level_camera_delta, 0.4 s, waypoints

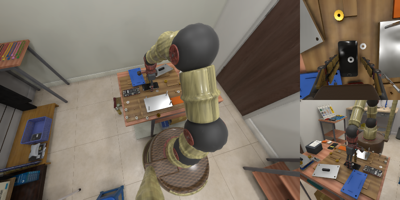R 6 727 524, 0 100 0, 22 0 -98, 80. Camera 761, 0 88 47, 100 0 0

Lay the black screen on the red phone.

R503502487500500500500
